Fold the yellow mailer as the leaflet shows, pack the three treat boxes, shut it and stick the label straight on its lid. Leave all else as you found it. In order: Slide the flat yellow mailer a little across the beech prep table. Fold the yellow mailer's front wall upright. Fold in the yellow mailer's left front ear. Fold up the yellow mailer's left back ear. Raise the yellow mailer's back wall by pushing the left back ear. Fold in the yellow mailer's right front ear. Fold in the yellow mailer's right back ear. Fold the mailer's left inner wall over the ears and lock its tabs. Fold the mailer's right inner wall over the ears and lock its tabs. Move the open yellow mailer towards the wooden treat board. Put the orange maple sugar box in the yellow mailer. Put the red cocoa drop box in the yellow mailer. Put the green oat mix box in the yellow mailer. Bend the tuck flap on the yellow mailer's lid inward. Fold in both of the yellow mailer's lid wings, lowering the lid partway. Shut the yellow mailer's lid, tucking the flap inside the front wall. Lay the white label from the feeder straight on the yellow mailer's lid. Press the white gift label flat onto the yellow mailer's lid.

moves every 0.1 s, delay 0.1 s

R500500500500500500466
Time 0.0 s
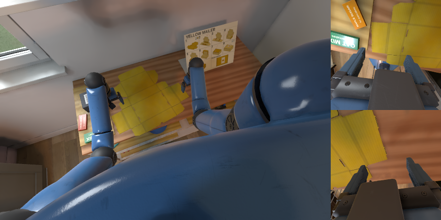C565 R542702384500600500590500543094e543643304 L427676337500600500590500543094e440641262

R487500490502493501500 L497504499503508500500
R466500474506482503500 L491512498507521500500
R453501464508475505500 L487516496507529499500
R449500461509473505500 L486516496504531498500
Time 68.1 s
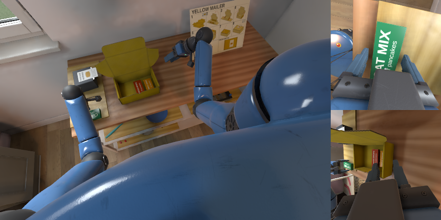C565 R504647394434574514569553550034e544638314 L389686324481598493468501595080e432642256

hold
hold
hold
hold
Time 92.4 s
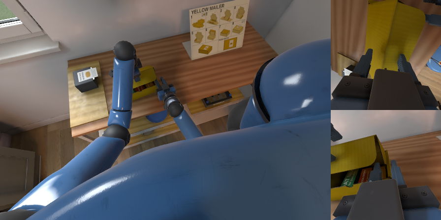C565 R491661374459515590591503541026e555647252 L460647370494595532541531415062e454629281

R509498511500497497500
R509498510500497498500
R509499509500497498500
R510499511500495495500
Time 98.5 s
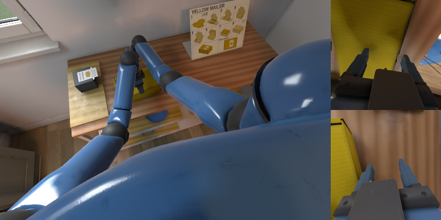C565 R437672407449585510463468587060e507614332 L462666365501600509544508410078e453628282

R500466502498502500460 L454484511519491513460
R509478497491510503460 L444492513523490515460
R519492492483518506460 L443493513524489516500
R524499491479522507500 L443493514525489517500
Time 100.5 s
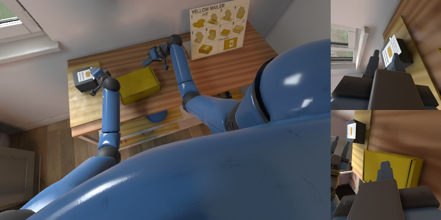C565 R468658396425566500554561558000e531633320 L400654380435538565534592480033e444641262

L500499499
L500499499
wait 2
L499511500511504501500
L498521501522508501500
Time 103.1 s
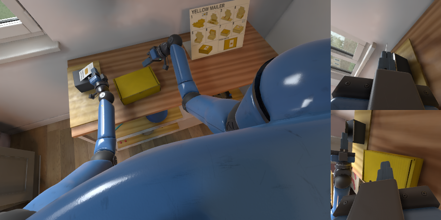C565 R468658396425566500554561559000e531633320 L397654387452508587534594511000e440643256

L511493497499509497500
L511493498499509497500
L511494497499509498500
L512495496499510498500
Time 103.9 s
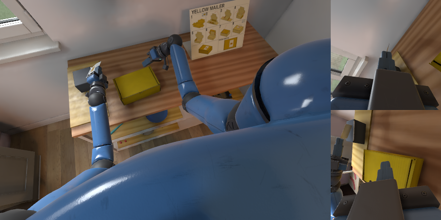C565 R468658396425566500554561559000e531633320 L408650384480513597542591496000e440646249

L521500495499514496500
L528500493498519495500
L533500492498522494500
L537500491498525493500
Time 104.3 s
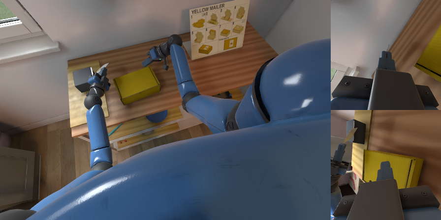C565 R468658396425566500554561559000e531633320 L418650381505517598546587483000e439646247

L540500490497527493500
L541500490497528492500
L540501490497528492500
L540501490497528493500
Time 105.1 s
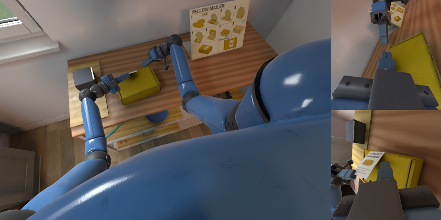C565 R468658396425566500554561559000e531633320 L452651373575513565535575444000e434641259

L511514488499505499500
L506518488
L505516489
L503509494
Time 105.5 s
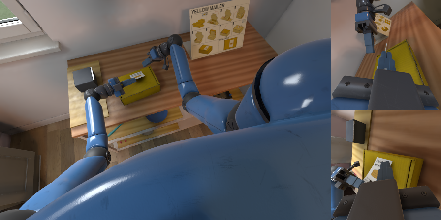C565 R468658396425566500554561559000e531633320 L459657367584512554529573439000e435641259

L501502499
hold
hold
R481506487498501499500
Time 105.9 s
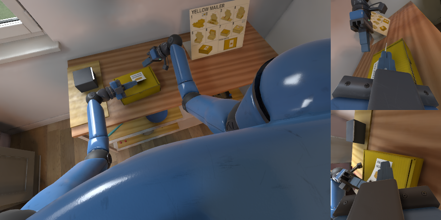C565 R468658396425566500554561559000e531633320 L460659366584512554529573439000e435642259

R464513476497501498500
R467519478497501498500
R479520486497500499500 L499500499500500500516
R491520493 L500500500
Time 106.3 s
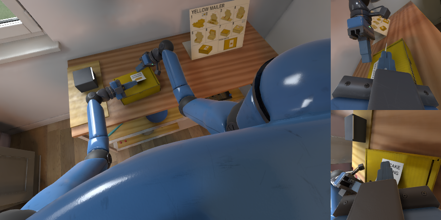C565 R457663389427568499556562556000e527635316 L460659366584512554529573439000e435642259

R498515499499500500500
R501508500499501500500
L498498497
L481497488
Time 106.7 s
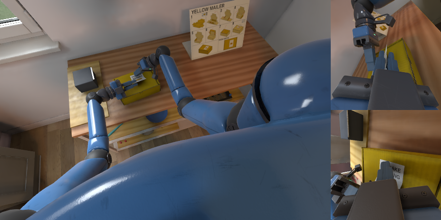C565 R454669388426568497556563554000e526636315 L459659366584512554529574439016e435642259

R500502500 L466494479
R499492500 L469485474
R499483496 L478476474
R506485481 L482472473
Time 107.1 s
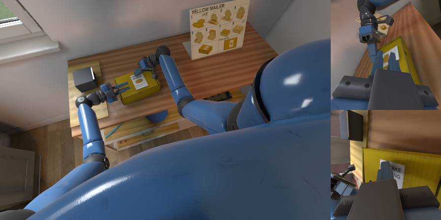C565 R454668387427568497556563554000e526636315 L449655358583512554529573439016e433643254

R514497467 L484473474
R512511475 L491483483
R504519491
R500515500
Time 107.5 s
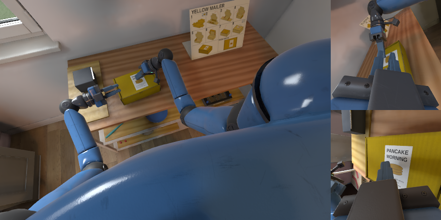C565 R458666378427568497556563554000e530641307 L442645348583512554529573439016e433645248

R500504502
R500492502
R501482498
R508485482 L500499500
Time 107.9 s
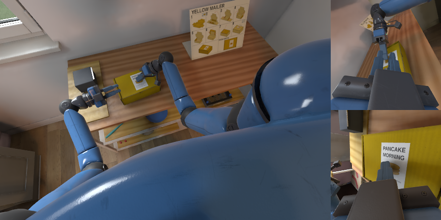C565 R458668377427568497556563554000e530641306 L442645348584512554529573439016e433645247

R515497468
R512511475
R504520491
R500515500
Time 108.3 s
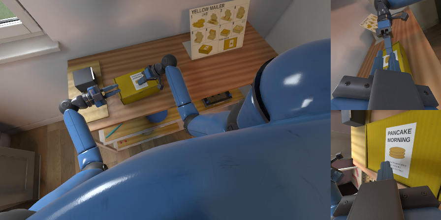C565 R462668368427568497556563554000e534645297 L442645348584512554529574439016e433645248

hold
hold
hold
hold
hold
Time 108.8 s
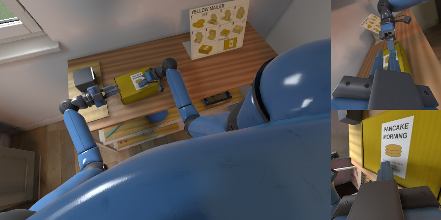C565 R462670368427568497556563554000e534645297 L442645348584512554529573439016e433645248

L499501502
hold
hold
hold
R499489501500500499540 L486488484500500500534
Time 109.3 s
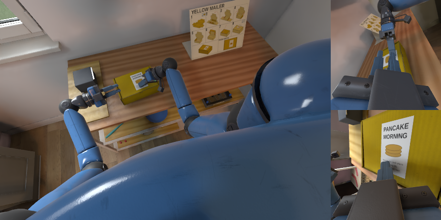C565 R462670368427568497556563554000e534645297 L442645348584512554529574439016e433645248

R503476503501500499540 L475478470
R522473510508503497540 L483484477
R543478517514506494540 L495494491
R553482521516507493540
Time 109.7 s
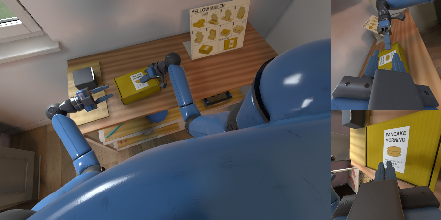C565 R472660372430571508561554558021e536645296 L435639339584512554529574439048e433646244

R554483523516508494529
R553483523516508493500
R549484520515507493500
R530490512510504496500
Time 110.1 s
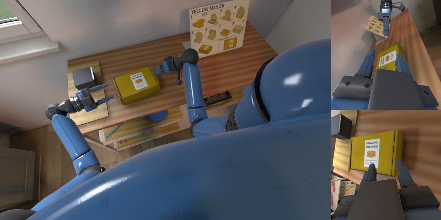C565 R492653381438573530571535560050e540647293 L435639339584512554529573439050e432646244

R510497504
L500500500
hold
hold
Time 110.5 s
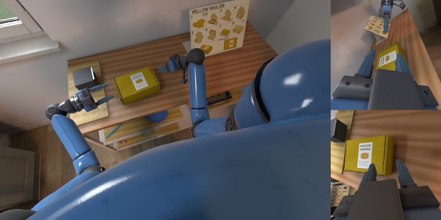C565 R498651383441572536573530561050e541647292 L435639339584512554529574439050e432646244

hold
hold
L500499499
hold
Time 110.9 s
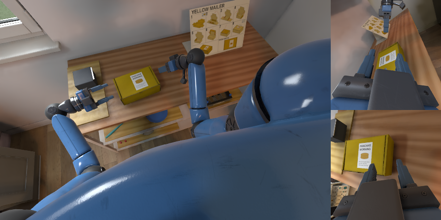C565 R498651383441572536573530561050e541647292 L435639339584512554529574439050e432646244

hold
hold
hold
hold
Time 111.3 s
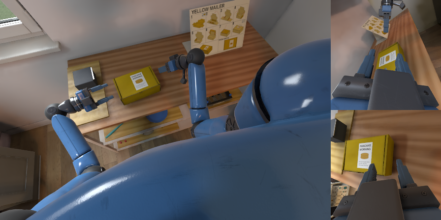C565 R498651383441572536573530561050e541647292 L435639339584512554529574439050e432646244

done
